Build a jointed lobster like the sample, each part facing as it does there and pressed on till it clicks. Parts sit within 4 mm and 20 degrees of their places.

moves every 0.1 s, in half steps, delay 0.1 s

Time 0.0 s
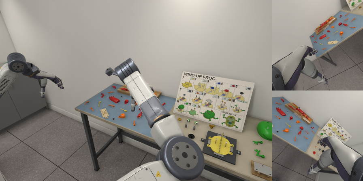C528 R500603404500600500550500586096t515488623i521606624m504606625r487607622l472604602e523588314 L380604441500600500450500414096t515512623i521394624m504394625r487393622l472396602e308609397

hold
Lm500502500
Li498500500m500519499r500511501l500502501
Li496500500m500544485r500542494l502524507
Li495500500m501555462r502563467l506554496
Lm502541456r503551448l507561468
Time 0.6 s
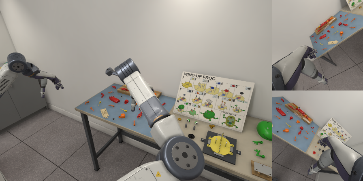C528 R500603404500600500550500586096t515488623i521606624m504606625r487607622l472604602e523588314 L380604441500600500450500414076t515512623i517395624m505447600r488449603l476437606e308609397

Li498500500m502518469l505539455
Lm501504487l501511465
Lm500501494l500499484
Lm500500495r500500495l500499494
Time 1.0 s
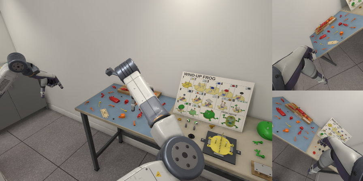C528 R500603404500600500550500586096t515488623i521606624m504606625r487607622l472604602e523588314 L380604441500600500450500414072t515512623i516395624m506456577r490460570l478461562e308609397

Ll501500497 B501500497
B505500488
B511500476
B517500463
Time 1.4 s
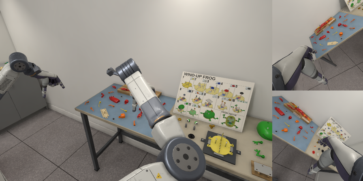C528 R506602401500600500554500584096t515488623i521606624m504606625r487607622l472604602e524588312 L388604443500600500446500416072t515512623i516395624m506456574r490460567l479461560e313609402

B523501452
B527502442
B531503434
B535505426
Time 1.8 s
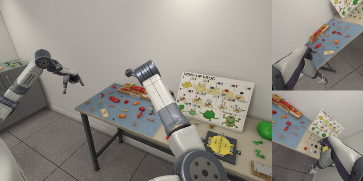C528 R527602392500600500566500575096t515488623i521606624m504606625r487607622l472604602e532588300 L416604451500600500434500425072t515512623i516395624m506456574r490460567l479461560e338609422

B537507422
B538509419
B537512418
B535514420
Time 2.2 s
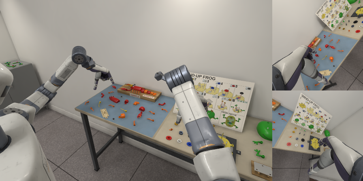C528 R555603374500600500581500558096t515488623i521606624m504606625r487607622l472604602e538588283 L460604457500600500419500442072t515512623i516394624m506456574r490460567l479461560e377609447

B534515422
B530515428
B526515436
B521514444
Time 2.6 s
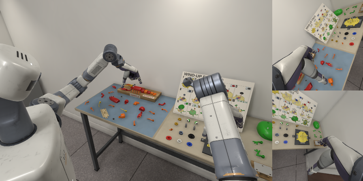C528 R572603354500600500592500540096t515488623i521606624m504606625r487607622l472604602e537588268 L497604455499600500408499460072t515512623i516394624m506456574r490460567l479461560e414609462

B517513453
B512510465
B506504477
hold
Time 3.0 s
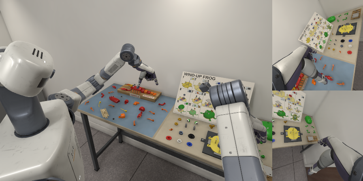C528 R578603343500600500595500530096t515488623i521606624m504606625r487607622l472604602e534588261 L515604451500600500405500470072t515512623i516394624m506456574r490460567l479461560e432609467

hold
hold
hold
hold
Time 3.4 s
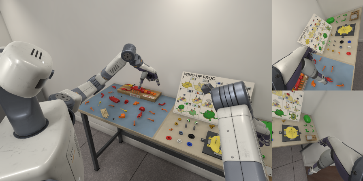C528 R578602342500600500596500530096t515488623i521606624m504606625r487607622l472604602e534588260 L514604450500600500404500470072t515512623i516394624m506456574r490460567l479461560e432609467

hold
hold
hold
hold
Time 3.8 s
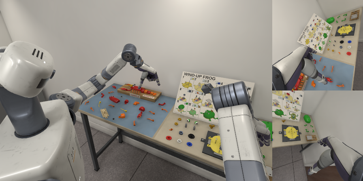C528 R578603341500600500596500530096t515488623i521606624m504606625r487607622l472604602e534588260 L514604450500600500404500470072t515512623i516394624m506456574r490460567l479461560e433609467

hold
hold
hold
L478516509500512500500t500490501i500510501
L456532519500524500500t500488501i500511501
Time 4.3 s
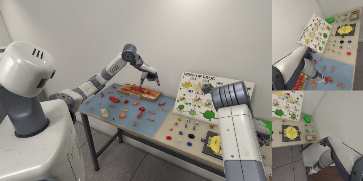C528 R578603342500600500596500530096t515488623i521606624m504606625r487607622l472604602e534588260 L514604450500600500404500471071t515512623i515395624m506456574r490460567l479461560e431609467

L439544526500532500500t500486501i500514501
L439542526500532500500t500488500i500513500
L440542524500532500500t500487500i500514500e355420496
L442542521500534500500t500487500i500512500e351360483
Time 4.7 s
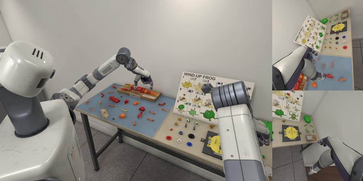C528 R578602342500600500596500530096t515488623i521606624m504606625r487607622l472604602e534588260 L504612455500600500400500490045t515495624i516413625m506456574r490460566l479461560e407604468

L440542522500534500500t500488500i500512500e367336466
L436544525498534501500t500490500i500512500e396364457
L430548531498536499500t500491500i500510500e421410456
L416560539498544499500t500492500i500504500
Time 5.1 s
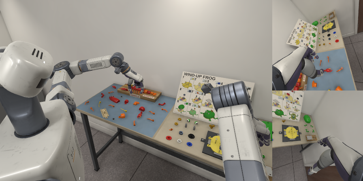C528 R578602341500600500596500530096t515488623i521606624m504606625r487607622l472604602e534588260 L492620459499600501401499513023t515481624i516429625m506456574r490460566l479461560e386578462

L401572545499552498500t500500499i500502500l500500499
L393578546500558500500t500496499i500507499m500500499r500499498l500500498
L390578544500560500500t500499500i500502500m500500501r500499500l500500499
L390580544500562500500t500494500i500504499m500500499r500499499
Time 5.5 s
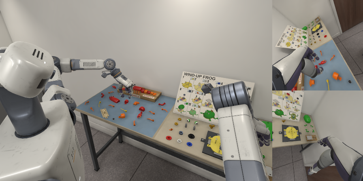C528 R578602342500600500596500530096t515488623i521606624m504606625r487607622l472604602e534588260 L474633468500600500410500545015t515476624i516435625m506456574r490460565l479461559e376575456

L392580544500562500500t500499501i499497501m500500501r500500501l500500501
L392580544501562502500t500498500i500502500m500500499r499500500
L396578543501558502500t500501500i500498500m500500501r500500501
L407574537501552502500i500499500
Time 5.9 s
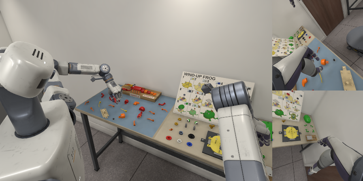C528 R578603342500600500596500530096t515488623i521606624m504606625r487607622l472604602e534588260 L454648476500600500434500575012t515473624i516435625m506456574r490460566l479461559e375578456

L423566531500544500500
L442556523501534502500
L459544518501524502500
L480526510
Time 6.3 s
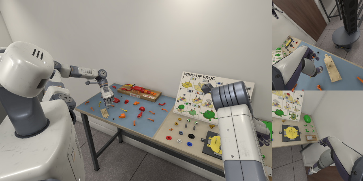C528 R578603342500600500596500530096t515488623i521606624m504606625r487607622l472604602e534588260 L439661483500600500458500591014t515474624i516433626m506456574r490460566l479461560e377580458

L492510502
hold
hold
hold
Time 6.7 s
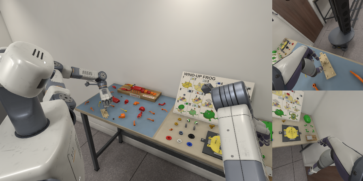C528 R578603342500600500596500530096t515488623i521606624m504606625r487607622l472604602e534588260 L438662483500600500459500591014t515474624i516433626m506456574r490460566l479461560e378581458

L500502500
L498508499500502500500
L496510495
L494512493
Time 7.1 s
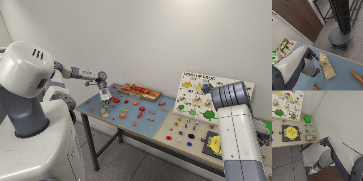C528 R578603342500600500596500530096t515488623i521606624m504606625r487607622l472604602e534588260 L438664483500600500460500592014t515474624i516433626m506456574r490460566l479461560e378581459

L494510495
L494512495
L496512495
L496512495
